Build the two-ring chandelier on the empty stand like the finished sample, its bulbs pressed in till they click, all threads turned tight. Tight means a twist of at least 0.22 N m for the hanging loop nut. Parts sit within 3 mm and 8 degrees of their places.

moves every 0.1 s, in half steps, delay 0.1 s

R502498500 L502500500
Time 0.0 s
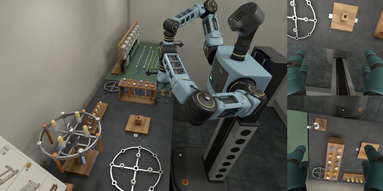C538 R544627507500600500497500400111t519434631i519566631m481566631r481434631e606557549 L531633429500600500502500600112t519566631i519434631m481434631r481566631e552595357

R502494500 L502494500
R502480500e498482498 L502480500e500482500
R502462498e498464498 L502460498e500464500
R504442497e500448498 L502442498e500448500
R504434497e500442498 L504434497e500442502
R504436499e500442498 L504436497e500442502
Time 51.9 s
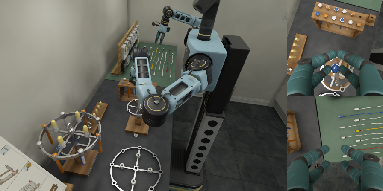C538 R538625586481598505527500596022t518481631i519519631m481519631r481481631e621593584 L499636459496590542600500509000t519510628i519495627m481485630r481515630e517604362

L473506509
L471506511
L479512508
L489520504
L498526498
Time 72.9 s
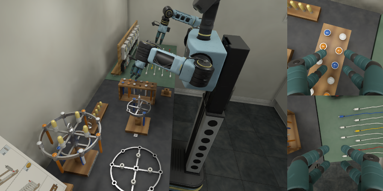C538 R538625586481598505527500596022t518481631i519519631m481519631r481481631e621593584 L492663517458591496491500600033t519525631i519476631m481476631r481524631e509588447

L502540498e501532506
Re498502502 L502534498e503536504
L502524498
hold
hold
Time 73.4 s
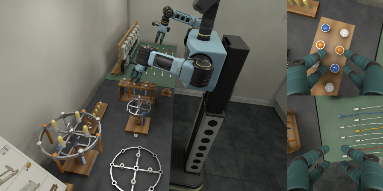C538 R538625586481598505527500596022t518481631i519519631m481519631r481481631e621594584 L492671517458591496491500600033t519525631i519476631m481476631r481524631e509593448

Lt500495500i500506500m500505500r500495500
Lt500490500m500510500r500490500
Lr500495500
Lt500496500i500506500m500505500r500501500
Li500503499r500497499
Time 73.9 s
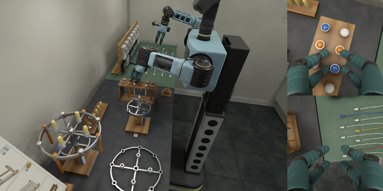C538 R538625586481598505527500596022t518481631i519519631m481519631r481481631e621594584 L492671517458591496491500600020t519517631i519481631m481482631r481520631e509594448

Lt500498499i500506498m500505498r500492498
L502500498500500502500t500497498i500507497m500506497r500490497
Lm500506498
hold
Lt500498500i500503499m500506498r500492498
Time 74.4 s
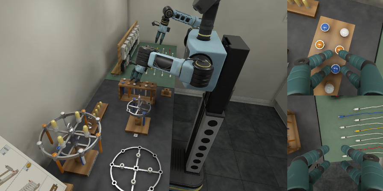C538 R538625586481598505527500596022t518481631i519519631m481519631r481481631e621594584 L492671517458591496491500600009t519513629i519489629m481485630r481517630e509594448

Lt500497500i500503499m500508498r500491498
Li500504499m500509497r500490497
Lt500497499i500504498m500511496r500489496
Lr500489496
Li500502499
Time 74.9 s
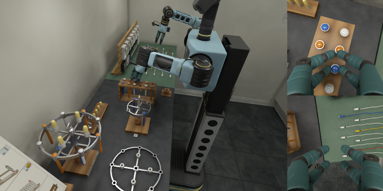C538 R538625586481598505527500596022t518481631i519519631m481519631r481481631e621594584 L492671517458591496491500600000t519510628i519494627m481485630r481516630e509594448

hold
L502494498
L502474498
L502450498
L502426498
L501412496
L502404498
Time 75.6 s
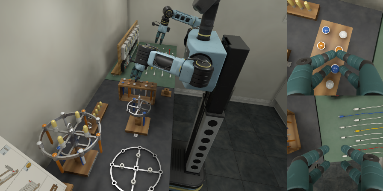C538 R538625586481598505527500596022t518481631i519519631m481519631r481481631e621594584 L492666517458591496491500600000t519509628i519494627m481485630r481516630e509591447

L502400498
L503398493500498500500
L507402484500494500500
L517424456500482500500
L528448426500466500500
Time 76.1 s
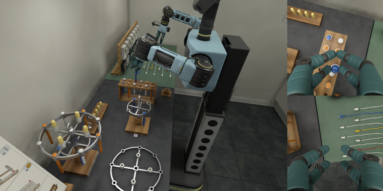C538 R538625586481598505527500596022t518481631i519519631m481519631r481481631e621594584 L492647517458591497490499600000t519509628i519494627m481485630r481516630e508581444

L538470402500456500500
L541482389498450500500
L543488385498448498500
L542492383498446498500
L542492383498444498500
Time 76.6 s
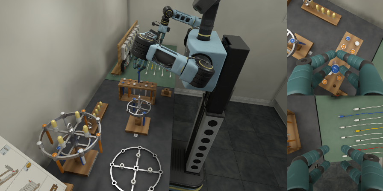C538 R538625586481598505527500596022t518481631i519519631m481519631r481481631e621594584 L498639500460591486465499594000t519509628i519494627m481485630r481516630e504575434

L542492383498444498500e488478441
L542492383498446500500e494466440
L544492383498446500500e497464438
L544492383498446498500e496476432
L544492383498444498500
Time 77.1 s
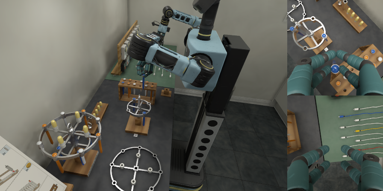C538 R538625586481598505527500596022t518481631i519519631m481519631r481481631e621593584 L506638478467591473435498576000t519509628i519494627m481485630r481516630e502570421

L543492385498446498500
L540494391498450498500
L533494411498458498500
L525496435498468498500
L517498460
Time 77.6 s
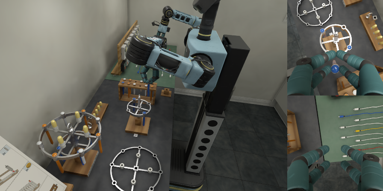C538 R538625586481598505527500596022t518481631i519519631m481519631r481481631e621593584 L514636457478591464413499550000t519509628i519494627m481485630r481516630e502568406

hold
hold
hold
hold
L502502486502500502500
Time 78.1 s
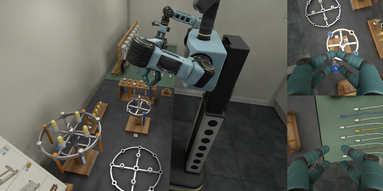C538 R538625586481598505527500596022t518481631i519519631m481519631r481481631e621593584 L516636452482590462409500542000t519509628i519494627m481485630r481516630e502568403

L502504475
L500504465505500503500
L502506463
L501512471
L501520484
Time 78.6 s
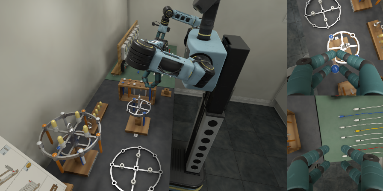C538 R538625586481598505527500596022t518481631i519519631m481519631r481481631e621593584 L516637448480591463409498542000t519509628i519494627m481485630r481516630e502568398

L503526491
L502532498
L502544498
L502558498
L501572496
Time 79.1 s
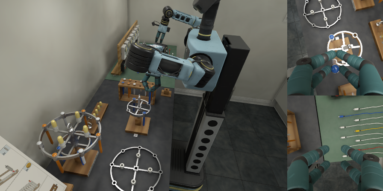C538 R538625586481598505527500596022t518481631i519519631m481519631r481481631e621593584 L516643446480591463409498542000t519509628i519494627m481485630r481516630e502571398

L502582498
L504588497
L504586497502500502500
L504572497
L504556497
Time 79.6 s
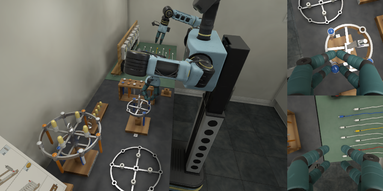C538 R538625586481598505527500596022t518481631i519519631m481519631r481481631e621593584 L516659446480591463409498542000t519509628i519494627m481485630r481516630e499579402

L502534498
hold
hold
hold
hold
Lm500510496
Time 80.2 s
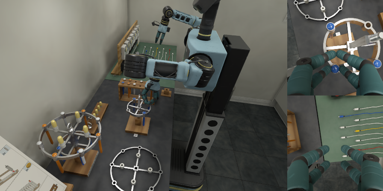C538 R538625586481598505527500596022t518481631i519519631m481519631r481481631e621593584 L516665446480591464409497542000t519509628i519494627m481485630r481516630e498583403

Lt500503501i500496502m500506498r500494498
Lt500510502i500488504m500497500r500502500
Lt500514503i500482504m500491501r500508501
Lt500512502m500491501r500509501
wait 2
Lr500501500
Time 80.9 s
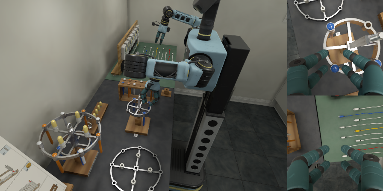C538 R538625586481598505527500596022t518481631i519519631m481519631r481481631e621593584 L516665446480591464409497542030t519524631i519478631m481477631r481523631e498583403

L502496498
L502476500e504480499
L497456507500502500500i500499500
L475454533500512500500
L452466563500524498500
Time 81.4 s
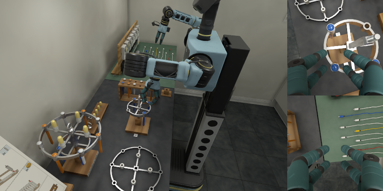C538 R538625586481598505527500596022t518481631i519519631m481519631r481481631e621593584 L516662447480591464409497542032t519524631i519476631m481475631r481524631e499581403

L432484589500534498500
L423496605498538498500
L418502612500542500500
L417506614500542500500
L417506614500544502500
